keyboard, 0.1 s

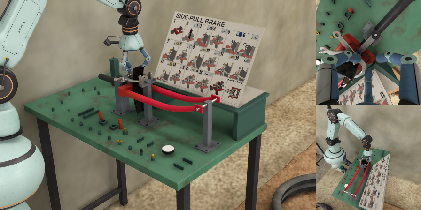R -120 642 1658, 0 100 0, 50 0 87, 39, tips 0 -27 132, 24 14 133, -24 14 133. Base. Camera 826, -1 43 90, 100 3 0

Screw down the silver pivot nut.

> a2 s3 x1
